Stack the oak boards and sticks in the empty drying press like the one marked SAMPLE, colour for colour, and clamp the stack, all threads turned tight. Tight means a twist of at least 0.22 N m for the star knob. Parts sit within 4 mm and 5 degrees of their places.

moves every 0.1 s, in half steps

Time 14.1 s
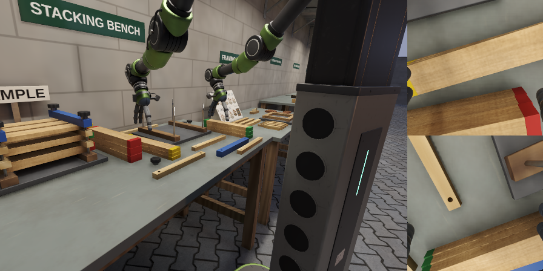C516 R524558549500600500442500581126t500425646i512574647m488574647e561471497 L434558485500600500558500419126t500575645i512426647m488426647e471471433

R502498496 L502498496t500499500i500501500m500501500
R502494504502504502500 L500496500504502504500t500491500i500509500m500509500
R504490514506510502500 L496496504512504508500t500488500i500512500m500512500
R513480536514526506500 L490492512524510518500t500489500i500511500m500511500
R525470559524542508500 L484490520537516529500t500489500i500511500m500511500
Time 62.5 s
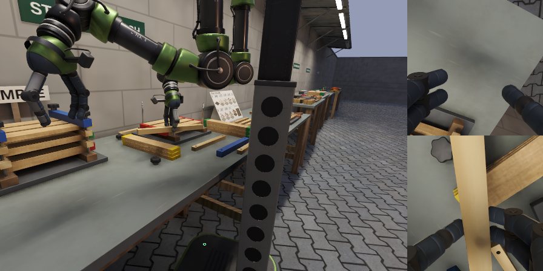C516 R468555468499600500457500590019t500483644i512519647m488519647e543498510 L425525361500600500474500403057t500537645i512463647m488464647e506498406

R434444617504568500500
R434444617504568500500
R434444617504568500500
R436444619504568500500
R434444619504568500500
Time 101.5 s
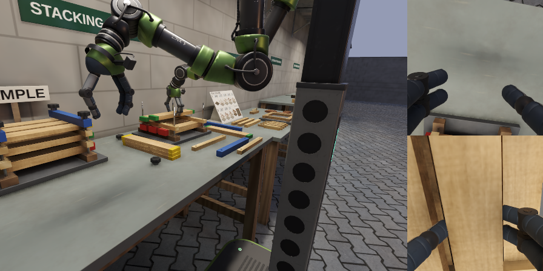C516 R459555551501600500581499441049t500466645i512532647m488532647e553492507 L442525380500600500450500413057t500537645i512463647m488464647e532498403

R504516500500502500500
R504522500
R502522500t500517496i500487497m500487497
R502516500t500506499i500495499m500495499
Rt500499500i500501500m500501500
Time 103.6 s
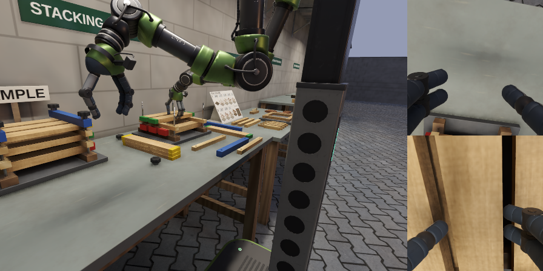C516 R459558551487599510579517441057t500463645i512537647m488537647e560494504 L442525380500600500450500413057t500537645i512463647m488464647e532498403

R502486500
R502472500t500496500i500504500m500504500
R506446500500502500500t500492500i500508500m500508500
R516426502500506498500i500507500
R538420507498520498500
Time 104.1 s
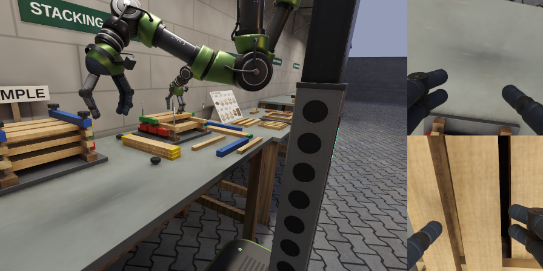C516 R460549552487599510578516440070t500456645i512543647m488543647e561495503 L442525380500600500450500413057t500537645i512463647m488464647e532498403

R566426513496534496500
R598438522496552496500
R621446529494566496500
R637452533494576496500
R643456535492580496500
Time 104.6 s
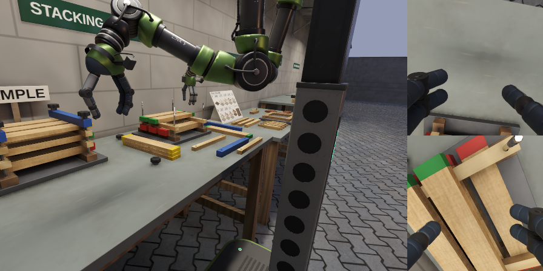C516 R479538556493599510552513416072t500455645i512544647m488544647e570497500 L442525380500600500450500413057t500537645i512463647m488464647e532498403

R647468535492582496500
R649480535492584496500
R651496535492584496500
R649510535492584498500
R649530535492582498500
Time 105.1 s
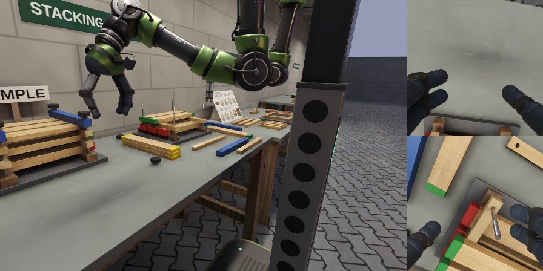C516 R513534564499600506490505401072t500455645i512544647m488544647e580498497 L442525381500600500450500413057t500537645i512463647m488464647e532498403

R645548535492580500500
R631574531492572500500
R615600526494562502500
R590626520496548500500
R566640513498536500500
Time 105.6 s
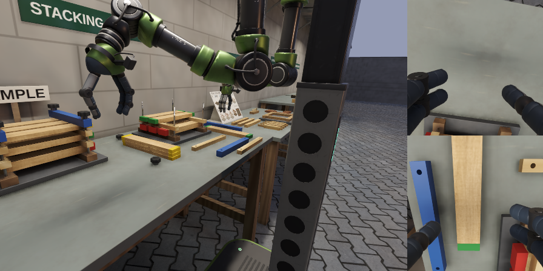C516 R537553570500600500446500416072t500455645i512544647m488544647e587498492 L442525381500600500450500413057t500537645i512463647m488464647e532498403

R540636507498522500500
R522620502500512500500
R510590500
R504560500
R502532498
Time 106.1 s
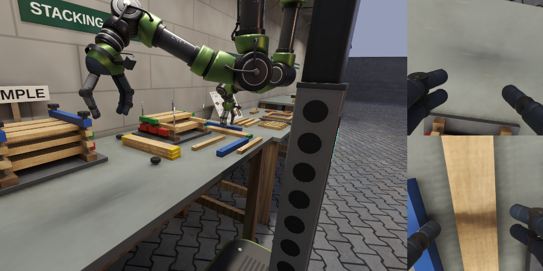C516 R541574571500600500440500420072t500455645i512544647m488544647e585498494 L442525381500600500450500413057t500537645i512463647m488464647e532498403

hold
hold
hold
R502506500
R502516500
R500528500
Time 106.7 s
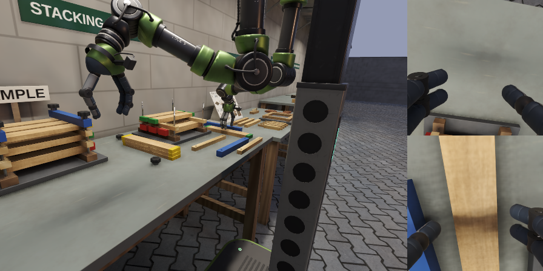C516 R541576571500600500440500420072t500455645i512544647m488544647e585498494 L442525381500600500450500413057t500537645i512463647m488464647e532498403

R500538500t500505500i500496500m500496500
R500536500i500495500m500495500
R500528500t500506500i500495500m500495500
R502516500t500505500i500495500m500495500
Rt500505500i500495500m500495500
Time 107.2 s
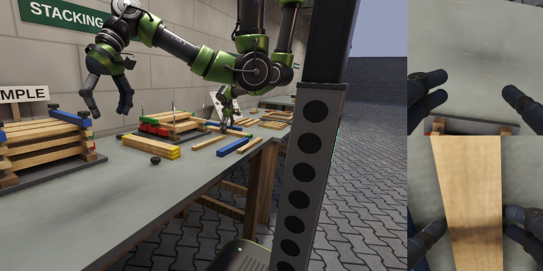C516 R540583571500600500440500420061t500461645i512539647m488539647e584498496 L442525381500600500450500413057t500537645i512463647m488464647e532498403

Rt500505500i500495500m500495500
Rt500505500i500495500m500495500
Rt500505500i500495500m500495500
Rt500501500i500499500m500499500
Rt500508499i500494499m500494499
Rt500517496i500487497m500488497
Rt500523493i500482496m500483496
Rt500521494
R500492498t500522494i500482496m500482496
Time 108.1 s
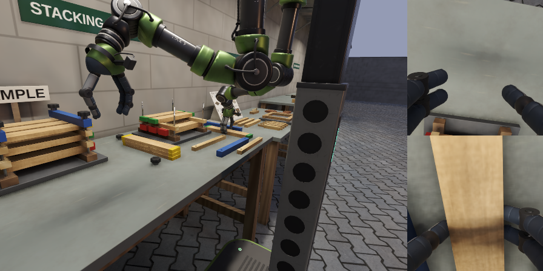C516 R541583571500600500440500420049t500467645i512534646m488534646e584498496 L442525381500600500450500413057t500537645i512463647m488464647e532498403

R500478498
R500450498
R500416500500498500500
R496378498500496500500
R490350494500492500500
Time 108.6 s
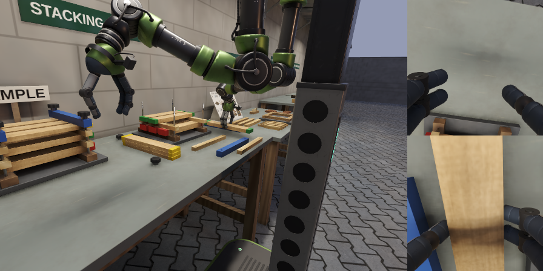C516 R540572571500600500441500419049t500468645i512534646m488534646e586498493 L442525381500600500450500413057t500537645i512463647m488464647e532498403

R478336488500484500500
R466334481500476500500
R447344473498462500500
R427364464498448500500
R407396456498436500500
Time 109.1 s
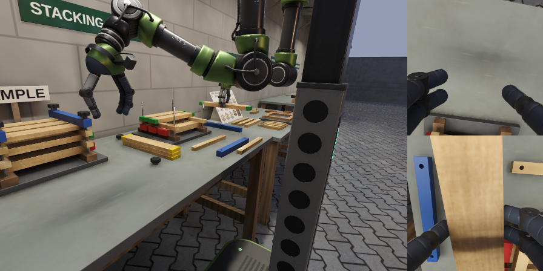C516 R532539567500600500458500409049t500468645i512534646m488534646e586498493 L442525381500600500450500413057t500537645i512463647m488464647e532498403

R395430450500428500500
R387458446500422500500
R383476444498420502500
R381484444498418502500
R383488444498418502500
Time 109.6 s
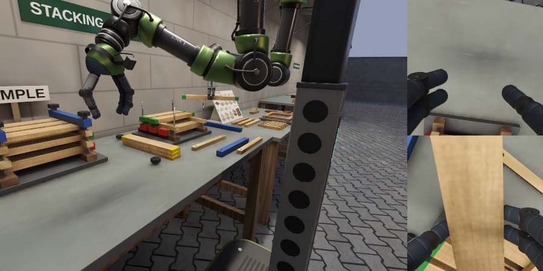C516 R511530557501600500506499400049t500468645i512534646m488534646e581498496 L442525381500600500450500413057t500537645i512463647m488464647e532498403

R381488444500418502500
R381488444500418502500
R385492446500420502500
R391500450498426502500
R409530458498438502500
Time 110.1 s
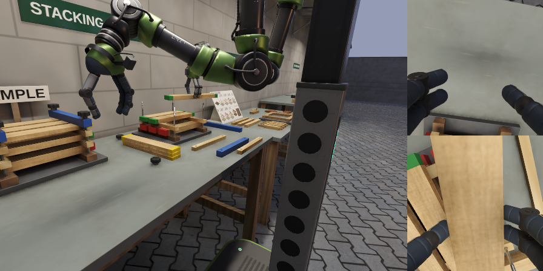C516 R484528545501600500565499424049t500468645i512534646m488534646e571497500 L442525381500600500450500413057t500537645i512463647m488464647e532498403

R433570469498454502500
R458604479498470502500
R482622490
R496612496500494502500
R504588498
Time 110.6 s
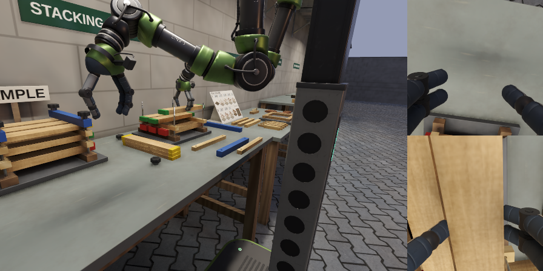C516 R474545540502600499580498441049t500468645i512534646m488534646e568497500 L442525380500600500450500413057t500537645i512463647m488464647e532498403

R504554500
R504526500
hold
hold
hold
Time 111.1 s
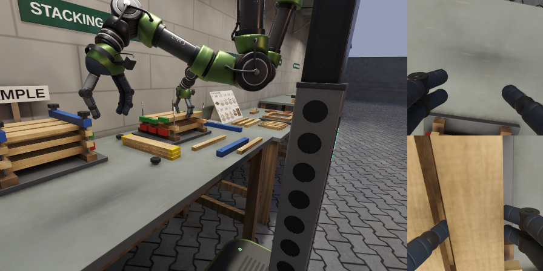C516 R474555540501600500580499441049t500468645i512534646m488534646e569497500 L442525380500600500450500413057t500537645i512463647m488464647e532498403

hold
R504508500
R504516498
R504524498
R502524498t500516496i500486497m500486497
R502516500t500506499i500495499m500495499
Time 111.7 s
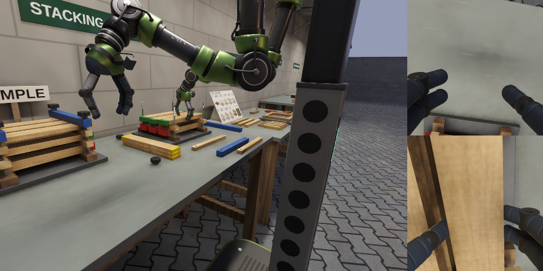C516 R474558540501600499580499441049t500468645i512534646m488534646e569497500 L442525381500600500450500413057t500537645i512463647m488464647e532498403

R502508500t500499500i500501500m500501500
Rt500498500i500502500m500502500
Rt500498500i500502500m500502500
hold
R502500500500500502500t500499500
R502498498504500506500m500499500
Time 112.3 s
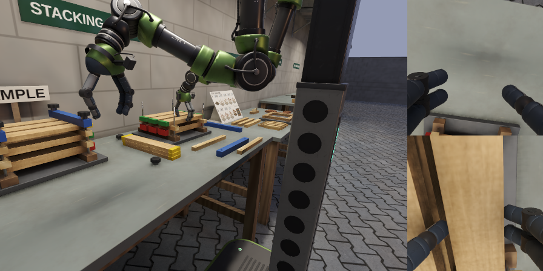C516 R474560540501600500580499441055t500465645i512537646m488537646e569497500 L442525380500600500450500413057t500537645i512463647m488464647e532498403

R504494498508500510500
R502492498514500516500
R502490500516500522500
R500492502514500520500
R500494502510500514500
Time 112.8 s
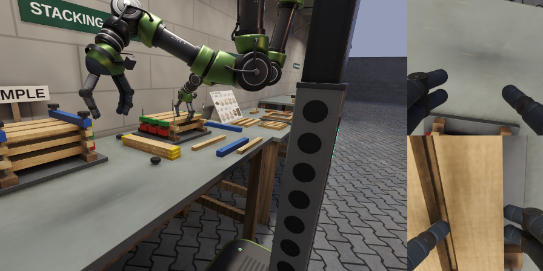C516 R474559540489599508580513441055t500464645i512537646m488536646e575498497 L442525380500600500450500413057t500537645i512463647m488464647e532498403

hold
hold
hold
R502498500
hold
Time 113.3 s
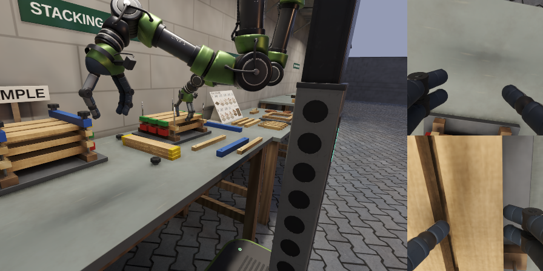C516 R473558541487599510579517441055t500464645i512537646m488536646e576498497 L442525381500600500450500413057t500537645i512463647m488464647e532498403

hold
R502486500
R502472500t500503501i500496500m500496500
R506450496t500504501i500495500m500495500
R514436490t500504500i500495500m500499500
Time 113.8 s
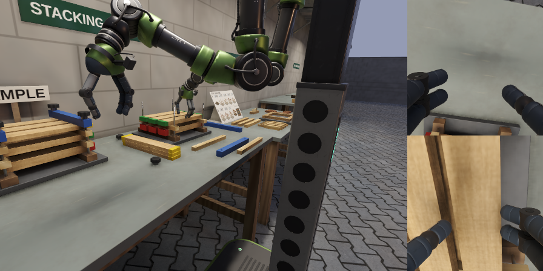C516 R474553540487599510579517441049t500467646i512534647m488533646e577498496 L442525381500600500450500413057t500537645i512463647m488464647e532498403

R536444477498500496500t500503500i500495500m500502500
R559468461496500494500t500505499m500496500
R587500444492500492500t500501500m500497500
R607526430490500490500t500505499i500496499m500495499
R622540420490500488500t500499500i500499500m500498500
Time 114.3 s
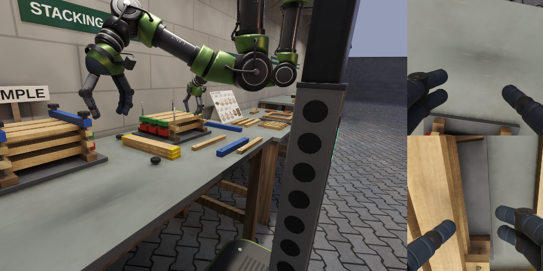C516 R489550530491599506580510441040t500472645i512529646m488530646e588498493 L442525380500600500450500413057t500537645i512463647m488464647e532498403

R626548417490500486500
R620564420490500488500
R605580430492500490500i500501500
R575596452494500492500
R547600471
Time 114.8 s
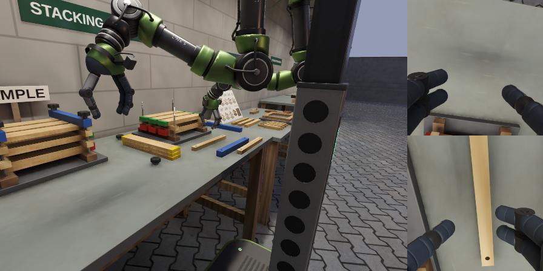C516 R511566516499600501580501441042t500470645i512530646m488530646e608496489 L443525380500600500450500413057t500537645i512463647m488464647e532498403

R522584486
R510562494
R504534498
hold
hold
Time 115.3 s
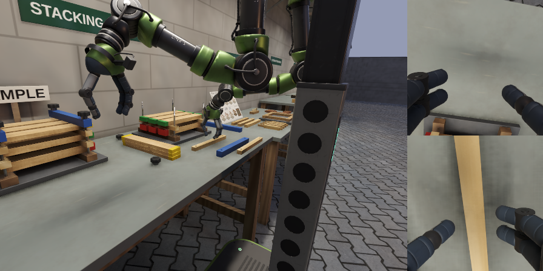C516 R512576515500600500580500441043t500470645i512530646m488530646e608496489 L442525381500600500450500413057t500537645i512463647m488464647e532498403

hold
hold
R500506500
R500516500
R500530500
R502540500t500503500i500496500m500496500
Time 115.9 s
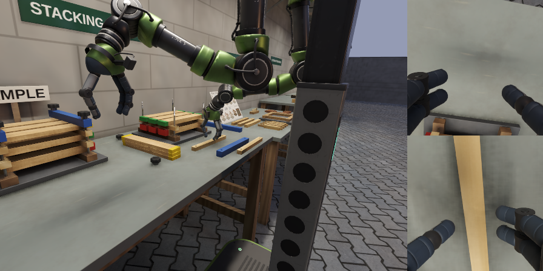C516 R512578515500600500580500441043t500470645i512530646m488530646e607496489 L442525380500600500450500413057t500537645i512463647m488464647e532498403

R502540500t500504500i500495500m500495500
R502532500
R502520498t500504500i500495500m500496500
Rt500504500i500495500m500496500
Ri500495500m500496500
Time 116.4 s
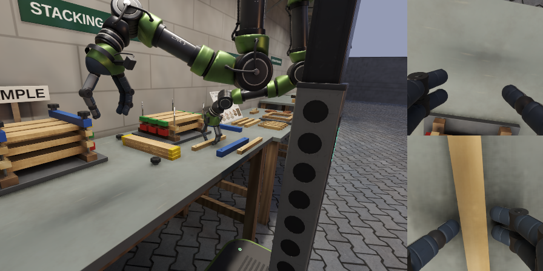C516 R512585515500600500580500441030t500475645i512523646m488524646e605496490 L442525380500600500450500413057t500537645i512463647m488464647e532498403

Rt500504500i500495500m500496500
R500498500i500495500m500496500
Rt500504500i500495500m500496500
Rt500499500i500501500m500496500
Ri500501500m500496500
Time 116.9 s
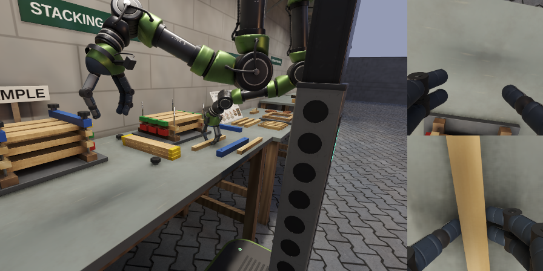C516 R512585515500600500580500441023t500478645i512518647m488519647e605496490 L442525380500600500450500413057t500537645i512463647m488464647e532498403

Rt500504499i500496499m500498499
Rt500514495i500489496m500493497
R502492500t500521492i500484494m500487495
R502478500t500520491i500484493m500485494
R502452502500502500500t500519492i500483494
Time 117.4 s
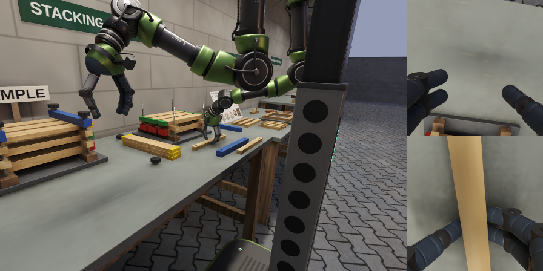C516 R512583515500600500580500441019t500481644i512517646m488518646e606496490 L442525381500600500450500413057t500537645i512463647m488464647e532498403

R502420506498506500500t500518493
R498392518498520500500
R493378534498540498500
R489382552500560498500
R481396568500574498500
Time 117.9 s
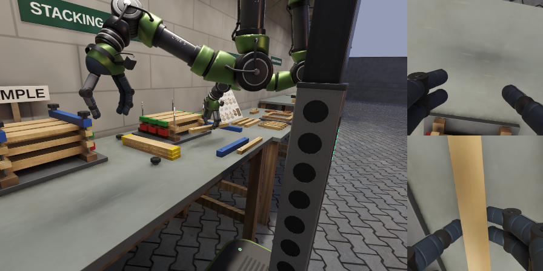C516 R511563520500600499568499427019t500481644i512517646m488518646e607496489 L443525380500600500450500413057t500537645i512463647m488464647e532498403

R470408577498582498500
R460416585498584498500
R450418589498582498500
R440420593500580498500
R430422597500578498500
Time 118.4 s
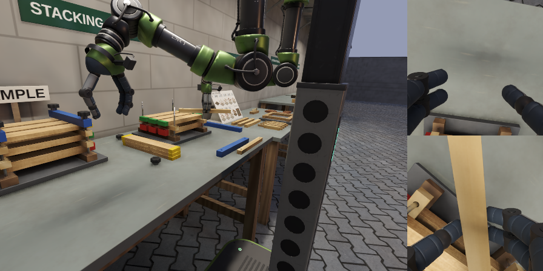C516 R503545537500600497516497401019t500481644i512517646m488518646e587498493 L442525380500600500450500413057t500537645i512463647m488464647e532498403

R422426598500576498500
R414428600498574500500
R406430600498570500500
R406434598500566500500
R410440590500558500500
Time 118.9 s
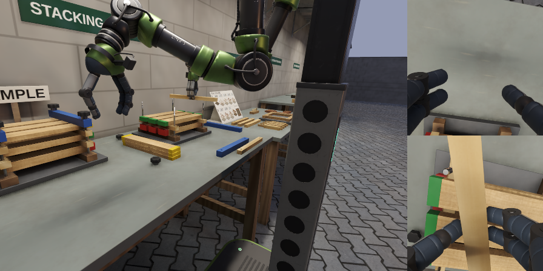C516 R484531558499600496464496407019t500481644i512517647m488518646e555492508 L442525381500600500450500413057t500537645i512463647m488464647e532498403

R426464574500548500500
R445498555500536500500
R467528535500524500500
R484540520
R496534508
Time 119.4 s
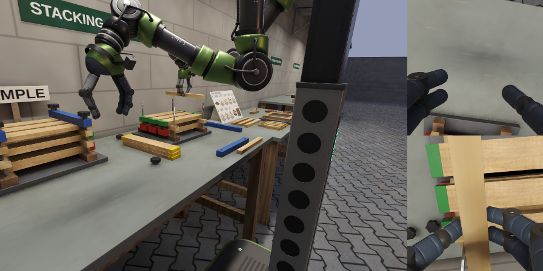C516 R472531569498600496441496419019t500481644i512517647m488518646e539483517 L442525381500600500450500413057t500537645i512463647m488464647e532498403

R500520502500502502500
hold
hold
R502498498
hold
R504498500
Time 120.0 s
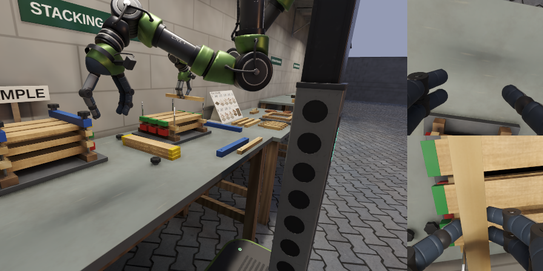C516 R472533570498600496440496420019t500481644i512517647m488518646e539483518 L442525381500600500450500413057t500537645i512463647m488464647e532498403

R510498508
R518498518
R525504529500500498500
R529510535
R523518526t500517494i500482493m500484494
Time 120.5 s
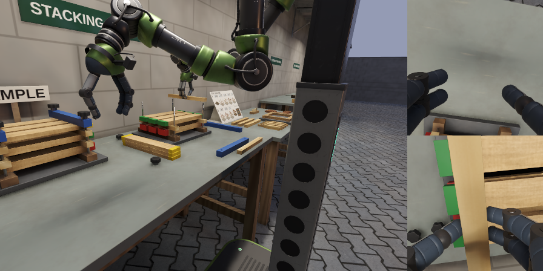C516 R476534574498600496440496420019t500481644i512517646m488518646e541483519 L442525380500600500450500413057t500537645i512463647m488464647e532498403

R514522514
R506520504
R504516500
R502510500
hold
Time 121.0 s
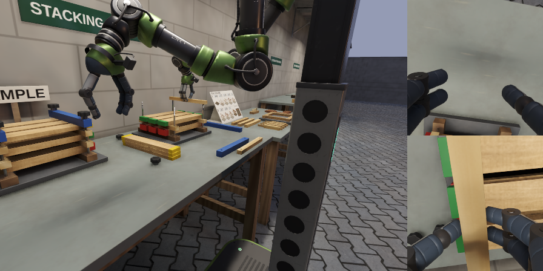C516 R476538575499600496440496420019t500481644i512517646m488517646e541483519 L442525380500600500450500413057t500537645i512463647m488464647e532498403

hold
hold
R502508500
R502520498
R502542498
R502560498
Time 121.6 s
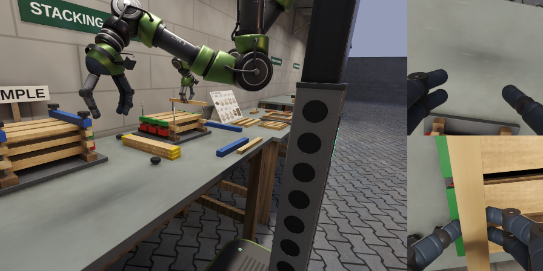C516 R476542576499600496440496420019t500481644i512517646m488517646e541483520 L442525381500600500450500413057t500537645i512463647m488464647e532498403

R504568498
R502564500
R502550500
R502534500t500514495i500487495m500489496
R502518498t500505499i500495499m500496499
